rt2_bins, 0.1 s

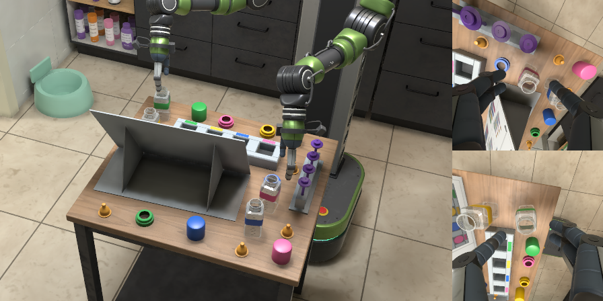R 486 -399 151, 0 0 -100, -94 -34 0, 67, tips 0 -43 146, 12 42 146, -12 42 146. L 687 95 167, 0 0 -100, 92 39 0, 68, tips 0 43 145, 12 -42 147, -12 -42 147. Base. Camera 1864 383 1299, -69 -27 -68, -41 91 4

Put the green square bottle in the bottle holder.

0 128 128 128 128 128 128 118 128 128 128 128 128 128 128 128 128 133 122 126 128 127 105 118 128 128 128 128 128 128 128 128 128 128 128 128
